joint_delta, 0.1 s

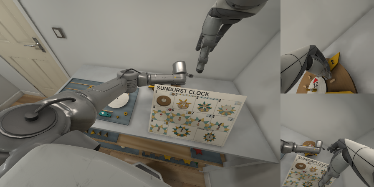R joints 117 48 -65 112 -89 98 -90, 448 0 1325, 0 0 -100, 100 0 0, 104, tips 9 -10 133, 25 112 135, 7 113 135, -11 113 131. L joints 64 19 -67 61 32 -65 71, 819 50 894, 0 0 -100, -99 -13 0, 0, tips 19 -44 122, 20 -55 123, 7 -47 75, -10 -43 66. Torso joints 784. Base. Head 26 49. Camera 126 34 1479, 59 29 -76, 44 -90 0

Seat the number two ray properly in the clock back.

R499500500499499500498500t500500500i500500500r500500500 L501495499489501505498500t505476488i505522485m500499498r500499498 B500500500
